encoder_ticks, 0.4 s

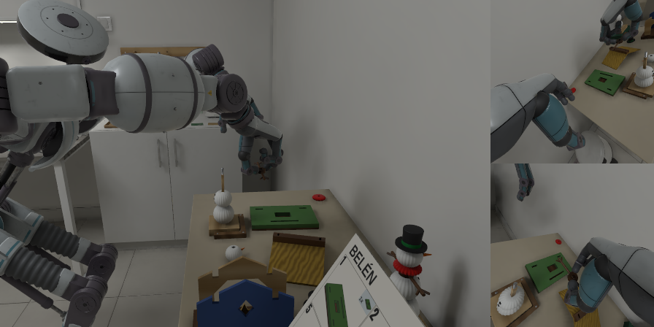R joints 3 111 36 115 97 -45 14, 706 -343 187, 4 3 -100, 90 44 5, 9, tips 24 36 133, 26 76 135, 8 55 84. L joints 128 38 -73 118 72 -81 49, 681 -13 221, 0 0 -100, -86 51 0, 85, tips 21 -5 153, 34 -111 155, 9 -111 154. Torso joints 273. Base. Camera 549 -1213 522, 12 94 -33, 99 -13 -1
2082,3307,2461,3359,3157,1539,2209,9,24,36,133,26,76,135,8,55,84,3508,2483,1214,3396,2865,1128,2609,85,21,-5,153,34,-111,155,9,-111,154,273,0,0,2048

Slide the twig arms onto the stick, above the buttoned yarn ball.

2167,3271,2440,3502,3078,1470,2353,5,24,38,132,26,74,134,8,55,84,3509,2482,1214,3396,2864,1128,2609,85,21,-5,153,34,-111,155,9,-111,154,273,0,0,2048
